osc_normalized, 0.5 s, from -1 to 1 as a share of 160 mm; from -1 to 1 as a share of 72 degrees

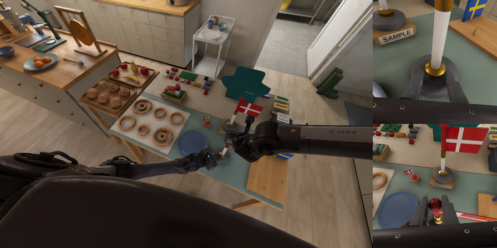R 504 -78 287, 70 11 -71, 15 -99 0, 23. L 482 -55 41, 60 -60 -52, -71 -71 0, 40. Base. Camera 119 23 844, 54 18 -82, 32 -95 0

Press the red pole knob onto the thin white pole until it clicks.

[-0.001, -0.001, -0.056, 0.000, 0.000, 0.000, 1.00, 0.000, 0.000, 0.000, 0.000, 0.000, 0.000, 0.27, 0.000, 0.000, 0.000]
